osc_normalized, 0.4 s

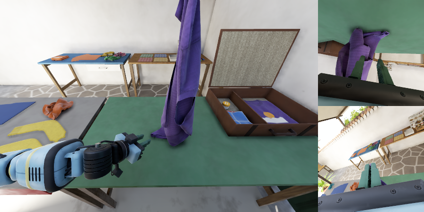R 544 -97 1500, 90 40 -17, 34 -89 -32, 3. L 447 65 965, 67 -50 -54, 62 78 4, 31. Base. Head 0 39. Camera 170 0 1382, 78 0 -63, 0 -100 0

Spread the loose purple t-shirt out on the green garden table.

[0.000, 0.000, 0.000, 0.000, 0.000, 0.000, 0.95, -0.022, -0.198, 0.007, -0.082, -0.150, 0.386, 0.49, 0.000, 0.000, 0.000, 0.000, 0.000]
